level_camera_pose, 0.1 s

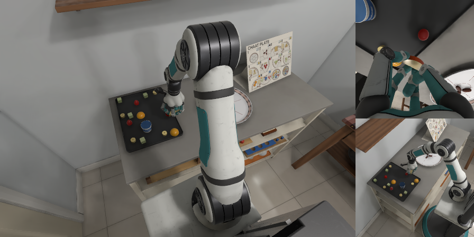R -18 709 597, 0 100 0, 98 0 18, 37, tips 0 -32 146, -20 7 93, 20 27 146, -8 12 147, -13 -4 147. Base. Camera 1639, 0 79 61, 100 0 0
R495677399500600500598500518037t500500500i500500500m500500500r500500500l500500500 B500500500

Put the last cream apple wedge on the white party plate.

R507677407500600500599500516022t500506497m494494497r503497498l505500498
